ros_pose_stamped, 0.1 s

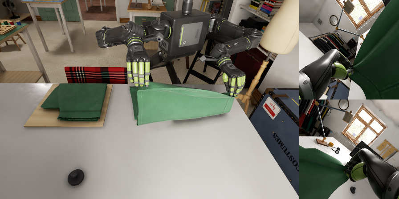R 518 -521 278, 51 -14 -85, 82 -23 53, 0, tips 18 34 123, 21 48 125, 4 45 124, -12 47 122, -27 49 109. L 587 -113 151, 52 -10 -85, -83 18 -53, 1, tips 16 -36 125, 22 -52 126, 5 -53 127, -13 -47 122, -28 -49 109. Base. Camera 950 -725 618, -67 35 -66, 44 90 3
right_pose: {position: {x: 0.5180, y: -0.5211, z: 0.2775}, orientation: {x: 0.765, y: 0.582, z: 0.168, w: 0.217}}
right_gripper: {position: 0.0000}
right_thumb: {thumb_x: 0.0181, thumb_y: 0.0335, thumb_z: 0.1232}
right_index: {index_x: 0.0212, index_y: 0.0483, index_z: 0.1250}
right_middle: {middle_x: 0.0039, middle_y: 0.0448, middle_z: 0.1242}
right_ring: {ring_x: -0.0124, ring_y: 0.0470, ring_z: 0.1219}
right_little: {little_x: -0.0273, little_y: 0.0491, little_z: 0.1094}
left_pose: {position: {x: 0.5874, y: -0.1132, z: 0.1512}, orientation: {x: -0.605, y: 0.747, z: -0.212, w: 0.176}}
left_gripper: {position: 0.0009}
left_thumb: {thumb_x: 0.0158, thumb_y: -0.0364, thumb_z: 0.1246}
left_index: {index_x: 0.0220, index_y: -0.0517, index_z: 0.1261}
left_middle: {middle_x: 0.0046, middle_y: -0.0528, middle_z: 0.1266}
left_ring: {ring_x: -0.0127, ring_y: -0.0469, ring_z: 0.1219}
left_little: {little_x: -0.0280, little_y: -0.0492, little_z: 0.1093}
base: {forward: 0.0000, left: 0.0000, turn_left: 0.000}

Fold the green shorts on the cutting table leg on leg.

right_pose: {position: {x: 0.5400, y: -0.5211, z: 0.2779}, orientation: {x: 0.760, y: 0.587, z: 0.171, w: 0.220}}
right_thumb: {thumb_x: 0.0197, thumb_y: 0.0650, thumb_z: 0.1082}
right_index: {index_x: 0.0182, index_y: 0.0274, index_z: 0.1148}
right_middle: {middle_x: 0.0051, middle_y: 0.0371, middle_z: 0.1195}
right_ring: {ring_x: -0.0124, ring_y: 0.0468, ring_z: 0.1219}
right_little: {little_x: -0.0276, little_y: 0.0493, little_z: 0.1093}
left_pose: {position: {x: 0.5996, y: -0.1113, z: 0.1509}, orientation: {x: -0.614, y: 0.739, z: -0.207, w: 0.183}}
left_gripper: {position: 0.0000}
left_thumb: {thumb_x: 0.0197, thumb_y: -0.0735, thumb_z: 0.1053}
left_index: {index_x: 0.0183, index_y: -0.0286, index_z: 0.1150}
left_middle: {middle_x: 0.0048, middle_y: -0.0402, middle_z: 0.1197}
left_ring: {ring_x: -0.0127, ring_y: -0.0473, ring_z: 0.1217}
left_little: {little_x: -0.0278, little_y: -0.0494, little_z: 0.1093}
base: {forward: -0.0089, left: 0.0111, turn_left: -0.020}
